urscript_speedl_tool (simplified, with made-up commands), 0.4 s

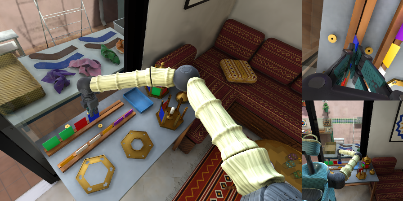R -238 849 566, 1 100 0, 73 -1 -68, 2. Base. Camera 948, 10 77 63, 99 -13 0

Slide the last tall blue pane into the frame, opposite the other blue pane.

speedl(in_tool([0.003, 0.002, -0.153, 0.00, 0.00, 0.00]), a=5)
rq_move(255)
set_base([0.000, 0.000, 0.000])
